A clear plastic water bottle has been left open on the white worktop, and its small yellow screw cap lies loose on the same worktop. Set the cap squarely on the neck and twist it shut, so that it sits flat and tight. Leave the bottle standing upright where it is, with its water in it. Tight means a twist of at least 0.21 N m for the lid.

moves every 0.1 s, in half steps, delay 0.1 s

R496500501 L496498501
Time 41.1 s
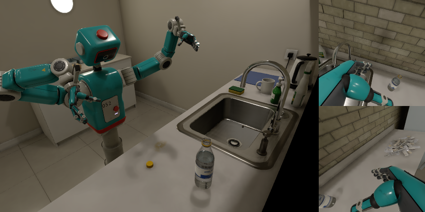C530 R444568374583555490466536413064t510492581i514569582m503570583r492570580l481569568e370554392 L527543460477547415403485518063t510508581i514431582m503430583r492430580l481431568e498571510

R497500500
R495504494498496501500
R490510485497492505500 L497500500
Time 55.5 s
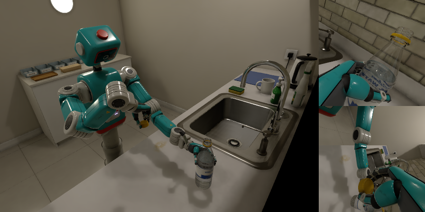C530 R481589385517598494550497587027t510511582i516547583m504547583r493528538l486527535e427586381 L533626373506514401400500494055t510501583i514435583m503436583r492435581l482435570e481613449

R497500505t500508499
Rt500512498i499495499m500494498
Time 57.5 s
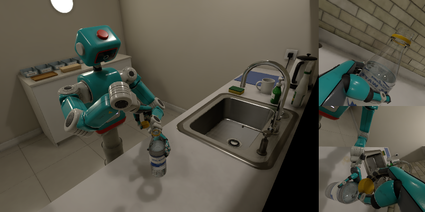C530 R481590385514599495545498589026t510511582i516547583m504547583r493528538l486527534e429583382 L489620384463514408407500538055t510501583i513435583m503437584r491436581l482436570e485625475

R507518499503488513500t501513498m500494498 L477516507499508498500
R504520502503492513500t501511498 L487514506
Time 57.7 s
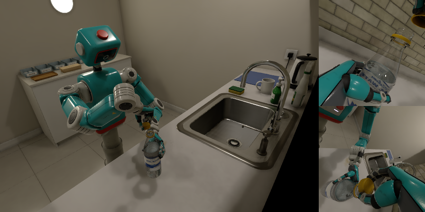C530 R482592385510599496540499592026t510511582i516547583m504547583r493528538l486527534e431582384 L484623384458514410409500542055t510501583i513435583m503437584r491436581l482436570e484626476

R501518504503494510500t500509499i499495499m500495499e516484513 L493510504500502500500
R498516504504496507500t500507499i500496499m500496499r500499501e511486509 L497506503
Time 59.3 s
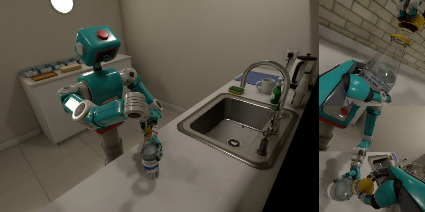C530 R483597384500600500535500594025t510512582i516546583m504547583r494528538l485528534e435579386 L483626385457514411410500544055t510501583i513435583m503437584r491436581l481436570e482627477

R491506508
R494508505
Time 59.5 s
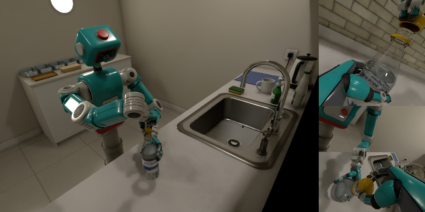C530 R483597385500600500535500594025t510512582i516546583m504547583r494528538l485528534e434580385 L483626385457514411410500544055t510501583i513435583m503437584r491436581l481436570e482627477

R495508504 Lt503454491r501509500l499500500
R495510504
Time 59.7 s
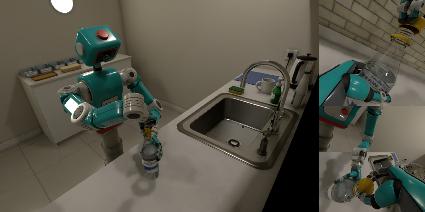C530 R483598385500600500535500594025t510512582i516546583m504547583r494528538l485528534e433581385 L483626385457514411410500544055t510501583i513435583m503437584r491436581l481436570e482627477

R495510504
R495508504
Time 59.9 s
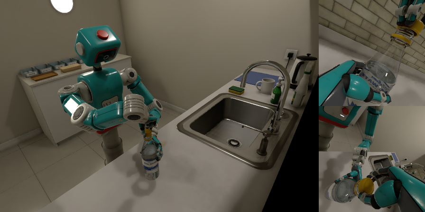C530 R483599385500600500535500594025t510512582i516546583m504547583r494528538l485528534e433582385 L483626385457514411410500544055t510501583i513435583m503437584r492436581l481436570e482627477

R497504505
R497502505500504500500
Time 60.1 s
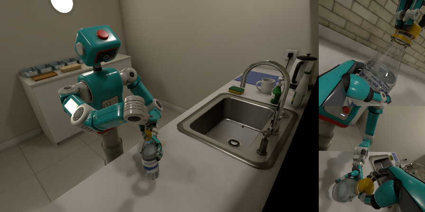C530 R483600385500600500535500594025t510512582i516546583m504547583r494528538l485528534e433582385 L483626385457514411410500544055t509502583i513436583m503437584r492436581l481436570e482627477

R497500505500522500500
R495500504500546500500
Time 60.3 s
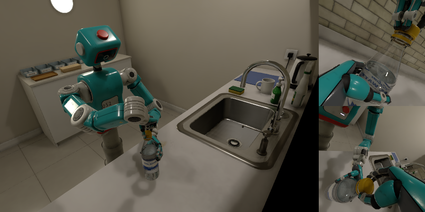C530 R483601385500600500536500593025t510512582i516546583m504547583r494528538l485528534e433583385 L483626385457514411410500544055t509502583i513436583m503437584r492436581l481436570e482627477

R494500502500574500500t503515497r500500499 Li500526500r501510501l501500500
R497500503500596500500
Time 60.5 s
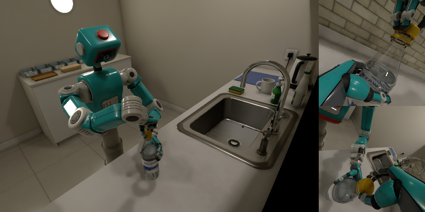C530 R483601385500600500550500587025t509512582i516546583m504547583r494528538l485528534e430585383 L483626385457514411410500544055t509502583i513436583m503437584r492436581l481436570e482627477

R497500503500606500500
R498500504500608500500t503514497i498493499m500493498 Lm500511500r500509501l499501501
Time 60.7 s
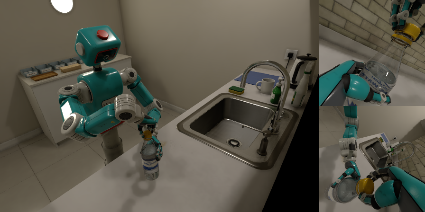C530 R483601385500600500576501565026t510511582i516546582m504547583r494528537l485528534e424588380 L482626385457514411410500544055t509502583i514436583m503437584r492436581l481436570e482627477

R500500503500610500500e472496489
R500500503500610500500
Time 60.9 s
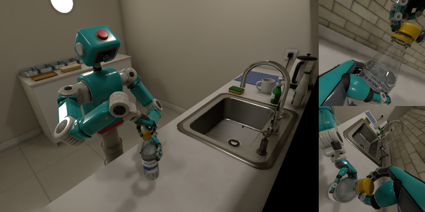C530 R483601385499600500595501531026t510511582i516546583m504547583r494528537l485528534e420590378 L482626385456514411410500544055t509502583i514436583m503437584r492436581l482436570e482627477

R498500501500610500500i499493498
R498500501502608499500t502513498i499494498
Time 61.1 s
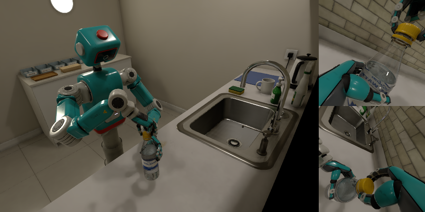C530 R483601385499600499600501492026t510511582i516547583m504547583r494528537l485528534e418588377 L482626385456514411410500544055t509502583i514436583m502437584r492436581l481437571e482627477

R498500501503608497500t502512498m500494498
R500500503505610496500t502514498i499493499m500493498e544476518
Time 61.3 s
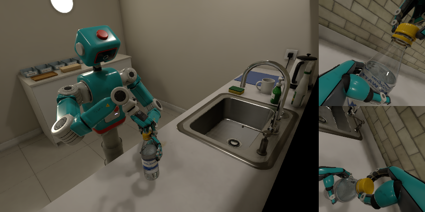C530 R483601385499600500589501455026t510511582i516547583m504547583r494528537l485528534e420587378 L482626385456514411410500544055t509502583i514436584m502437584r492436581l481437571e482627477

R497500503505610493500t502516496i499492498m500492497e537454516 Lt505453490m500510499r501508500l501502501
R496500501504610489500e537446518
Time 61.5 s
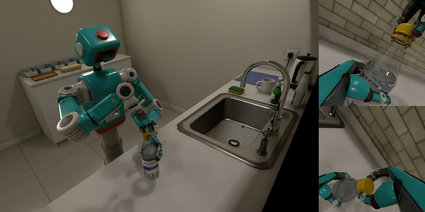C530 R483601385501600502557501418026t510512582i516547583m505547583r494528537l485528534e426583380 L483626385457514411410500544055t509502583i514436583m502437584r492436581l481437571e482627477

R494500502501610486500t502515497e535448525 Ll500501500
R494500502500610484500t502514497m499492498e541450533
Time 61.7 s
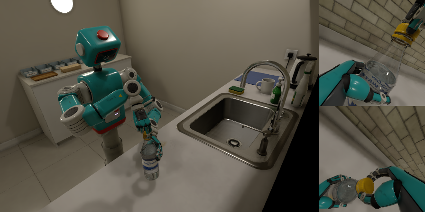C530 R483601384506600501521500402026t511512582i516547583m505547582r494528537l485528534e430577383 L483626385457514411410500544055t509502583i514436583m502437584r492436581l481437571e482627477

R494500502497608484500t502515497e542448540
R495500504495608485500
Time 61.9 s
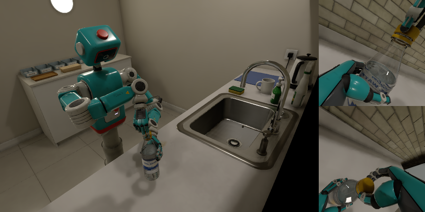C530 R483601384510599499491500400026t511512582i516547583m505547582r494528537l485528534e432574385 L483626385457514411410500544055t509502583i514436583m502437584r492436581l481437571e482627477

R494500505492610488500
R495500507491602489500
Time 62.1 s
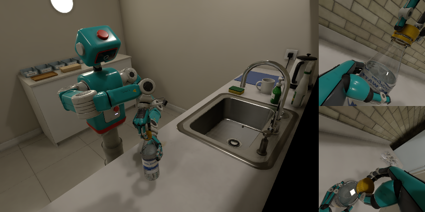C530 R482601384514599491445500416026t511511582i516547583m504547582r494528537l485528534e438567392 L483626385457514411410500544055t509502583i514436583m502437584r492436581l481437571e482627477

R497498505492564491500
R497498503496524495500 Lt506454490r500509501
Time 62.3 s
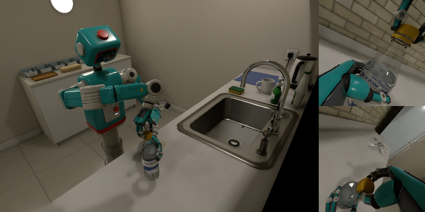C530 R482601385513598484424499435026t511511582i516547583m504547582r494528537l485528534e440566395 L483626385457514411410500544055t509502583i514436583m502437584r492436581l481437571e482627477

hold
R493500501500500500500
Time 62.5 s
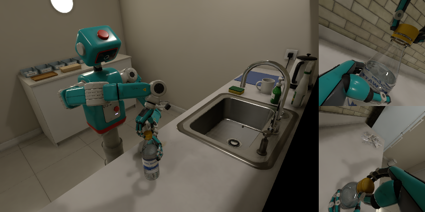C530 R483601385513597481417500444026t511511582i516546583m504547582r494528537l485528534e442565397 L483626385457514411410500544055t510502583i514436583m502437584r492436581l481437571e482627477

hold
hold
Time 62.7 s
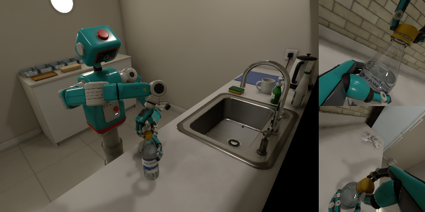C530 R482601385513597481417500444026t511511582i516546583m504547582r494528537l485528534e442565397 L483626385457514411410500544055t510502583i514436583m502437584r492436581l481437571e482627477

Rt500515497m500493498
hold
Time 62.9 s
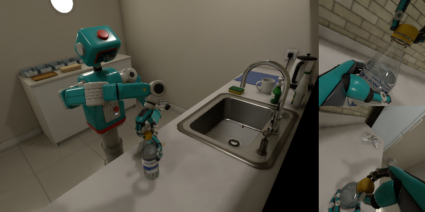C530 R482601385513597481417500444026t511511582i516546583m504547582r494528537l485528534e441565397 L483626385457514411410500544055t510502583i514436583m502437584r492436581l481437571e482627477

R496500501
R496500498
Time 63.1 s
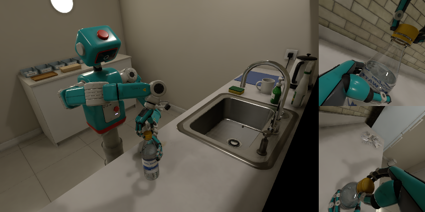C530 R482601385513597481417500444026t511511582i516546583m504547582r494528537l485528534e441565397 L483626385457514411410500544055t510502583i514436583m502437584r492436581l481437571e482627477

hold
hold
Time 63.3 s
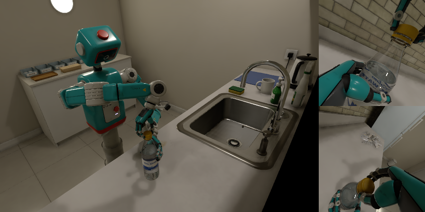C530 R482601384513597482417500444026t510511582i516546583m504547582r494528537l485528534e442565397 L483626385457514411410500544055t510502583i514436583m502437584r492436581l481437571e482627477

hold
Rt500508499i499496499m500497499
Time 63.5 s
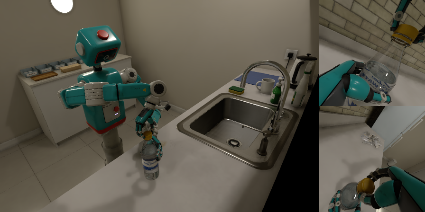C530 R482601384513597482417500444026t510511582i516546583m504547582r494528537l485528534e442565397 L483626385457514411410500544055t510502583i514436583m502437584r492436581l481437571e482627477

Rt501500500i500499500m500499500
Rt500498500i500502500m500502500
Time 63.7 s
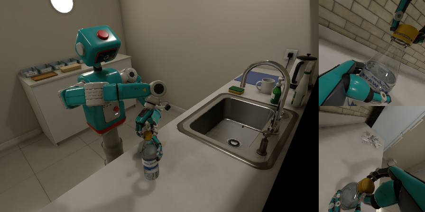C530 R482601384513597482417500444026t510511582i516546583m504547582r494528537l485528534e442565397 L483626385457514411410500544055t510502583i514436583m502437584r492436581l481437571e482627477

Rt500496500i500504500m500504500
Rt500491500i500512500m500512500r500500501l500500501
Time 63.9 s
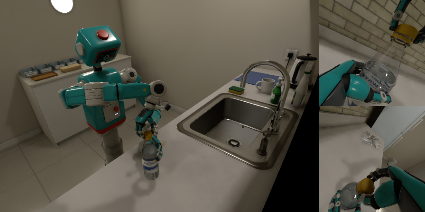C530 R482601384513597481417500444028t511509582i516547583m504547582r494528537l485528534e442565397 L483626385457514411410500544055t510502583i513436583m502437584r492437581l481437571e482627477

Rt499490499i500512500m500512500r500498502l501498502 Lt504454490i499525500r500507500
Rt499495500r500499504l500499502
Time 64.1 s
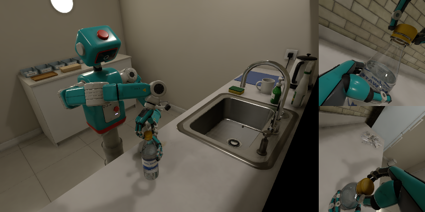C530 R482601384513597481417500444041t511504582i516554583m504554583r494528537l485528534e442565397 L483626385457514411410500544055t511502583i513436583m502437584r491437581l481438571e482627477

Rr500499502l500499503
R495498504499486498500t500501500r500500502e496486501
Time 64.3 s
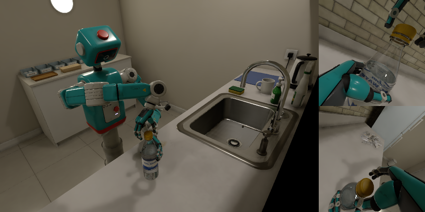C530 R482601384513597481417500444049t510500582i516559583m504559583r494527539l486526535e442565397 L483626385457514411410500544055t511502583i512436583m502437584r491437581l481438571e482627477

R495498504497458497500r500500503l501499503 Lt502454490r501508500l501500500
R493496504495430494500r500500502l500500501e458466473
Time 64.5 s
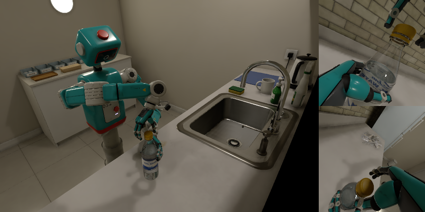C530 R483601384514597482420500441050t510501582i516560583m504560582r494527540l485526537e441564397 L483626385457514411410500544055t511502583i512436583m502437584r491437581l481438571e482627477

R490494501492406488500l500500501e435466458
R487492498492392481500r500500501l500500501e414482442
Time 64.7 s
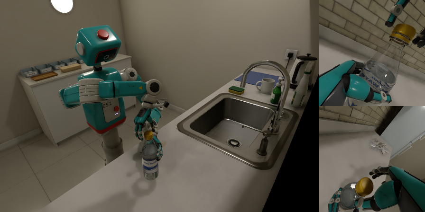C530 R482601385522596485443500418049t510501582i516560583m504560582r494527542l486526538e433558392 L483626385457514411410500544055t510501583i512436583m502437584r491437581l481437571e482627477

R487492498493386474500
R488490495498388470500
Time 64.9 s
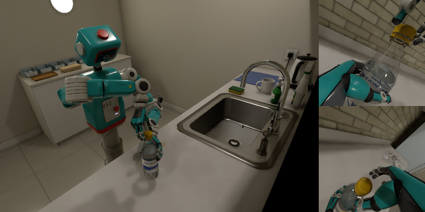C530 R482600384534594494480501402049t510501582i516560583m504560582r494527543l486526539e422558384 L483626385457514411410500544055t510501583i512436583m502437584r491437581l481437571e482627477

R488490492504390468500r500500501
R489492491511398470500
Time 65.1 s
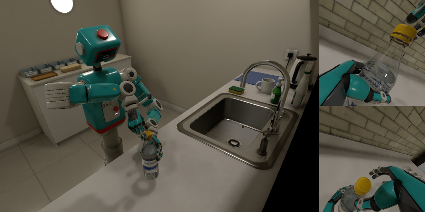C530 R481599384543590510521501402049t510501582i516560583m504560582r494527543l486526539e409562378 L483626385457514411410500544055t510501583i512436583m502437584r491437581l481437571e482627477

R492494488515414474500e423540481 Lt502454490i501525500r501509501l499500500
R497496487516428479500e458532491
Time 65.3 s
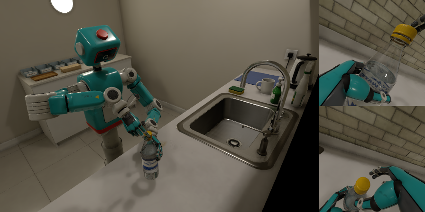C530 R480598383545584530554502416049t510501582i516560583m504560582r494527544l486526539e401567376 L482626385457514411410500544055t510501583i512436583m502437584r491437581l481437571e482627477

R501494486517434480500e482538492
R505496485518436482500e507556489
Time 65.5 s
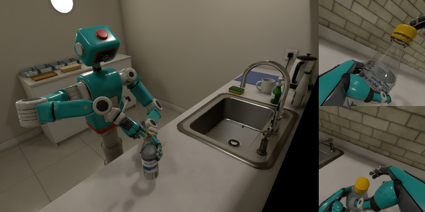C530 R480598382542580543569502428049t510501582i516560583m504560582r494527544l486526539e399569375 L482626385457514411410500544055t510501583i513436583m502437584r491437581l481437571e482627477

R508496485518436484500e535570488
R508498488521436487500e556564497
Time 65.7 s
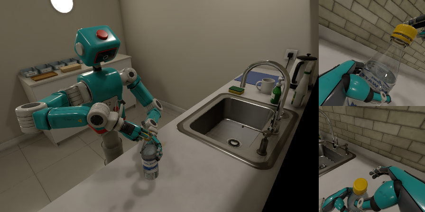C530 R480597380534573560586502450049t510501582i516560583m504560582r494527544l486526539e401578374 L482626385457514411410500544055t510501583i513436583m502437584r491437581l481437571e482627477

R508498491522440489500e575546504
R509498492522446492500
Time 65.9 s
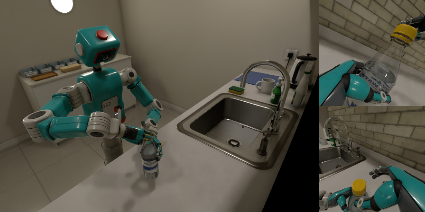C530 R481597378521566572596502471049t510501582i516560583m504560582r494527544l486526539e408583374 L482626385457514411410500544055t510501583i513436583m502437584r491437581l481437571e482627477

R506500495519456494500
R503500500510476497500
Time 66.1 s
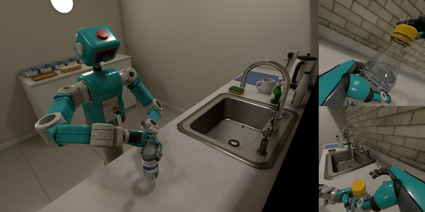C530 R482597377508559580599501489049t510501582i516560583m504560582r494527544l486526539e416584376 L482626385457514411410500544055t510501583i513436583m502437584r491437581l481437571e482627477

hold
hold
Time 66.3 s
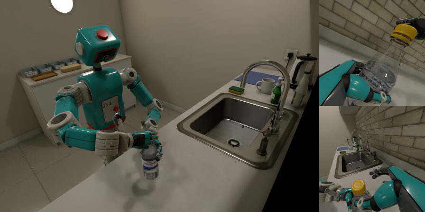C530 R482597377504557582600500496049t510501582i516560583m504560582r494527544l486526539e418584377 L483626385457514411410500544055t510501583i513436583m502437584r491437581l481437571e482627477

hold
hold
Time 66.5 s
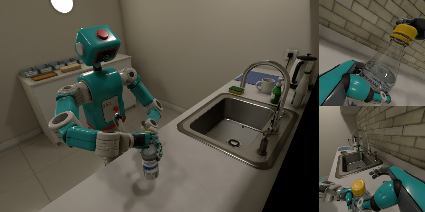C530 R482597377504557582600500496049t510501582i516560583m504560582r494527544l486526539e418584377 L482626385457514411410500544055t510501583i513436583m502437584r491437581l481437571e482627477

hold
R501498507 Lt501454490m501510500r500508500l500501500
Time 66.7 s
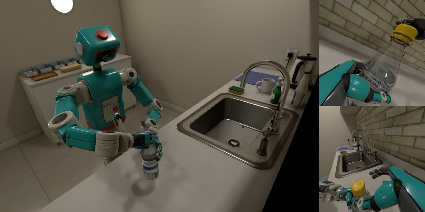C530 R482597377504557582600500495049t510501582i516560583m504560582r494527544l486526539e418584377 L482626385457514411410500544055t510501583i513436583m502437584r491437581l481437571e482627477

hold
R498498507
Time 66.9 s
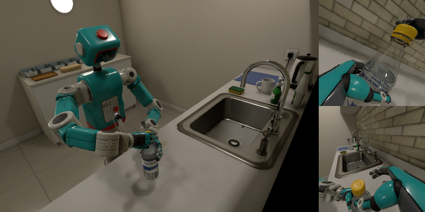C530 R483597377504557582600500495049t510501582i516560583m504560582r494527544l486526539e419584377 L483626385457514411410500544055t510502583i513436583m502437584r491437581l481437571e482627477

hold
hold
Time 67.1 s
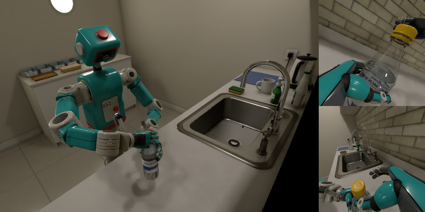C530 R483597377504557582600500495049t510501582i516560583m504560582r494527544l486526539e419584377 L483626385457514411410500544055t510502583i513436583m502437584r491437581l481438571e482627477

hold
Ri499501500m500498500
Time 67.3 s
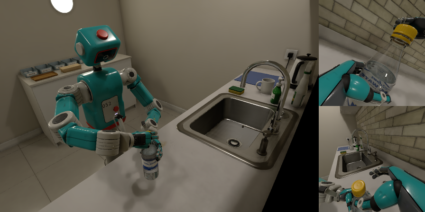C530 R483597377504557582600500495049t510501582i516560583m504560582r494527544l486526539e418584377 L483626385457514411410500544055t510502583i513436583m502437584r491437581l481438571e482627477

Rt500497500i498504500m499489496
Rt500494500i496507500m499473484
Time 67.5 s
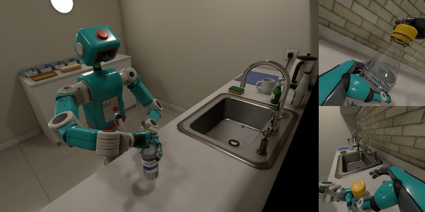C530 R482597377504557582600500495049t510501582i515561583m504559582r494527544l486526539e418584377 L483626385457514411410500544055t510502583i513436583m502437584r491437581l481438571e482627477

Rt500492499i495508499m500472473
Rt500494499m502481472
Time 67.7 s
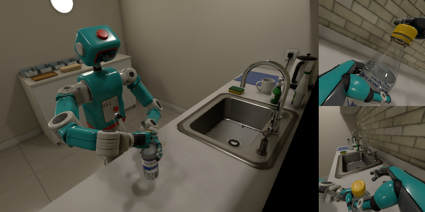C530 R482597377504557582600500495047t510497582i513566583m501541573r494527544l486526539e418584377 L483626385457514411410500544055t510501583i513436583m502437584r491437581l481437571e482627477

Rm502493482
hold
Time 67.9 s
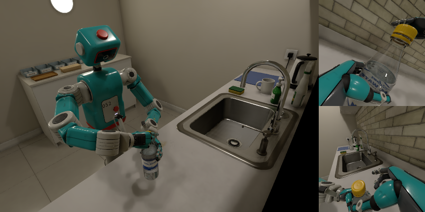C530 R482597377504557582600500495046t510494581i511569582m504530557r494527544l486526539e418584377 L483626385457514411410500544055t510501583i513436583m502437584r491437581l481437571e482627477

Rm500500497
hold
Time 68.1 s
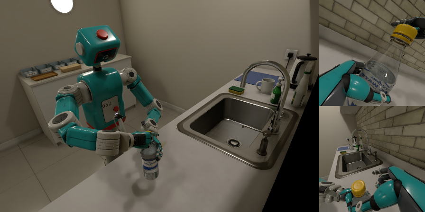C530 R482597377504557582600500495047t510492581i510569582m504528550r494527544l486526539e418584377 L483626385457514411410500544055t510501583i513436583m502437584r491437581l481437571e482627477

hold
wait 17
R500508518t500514501i500487501
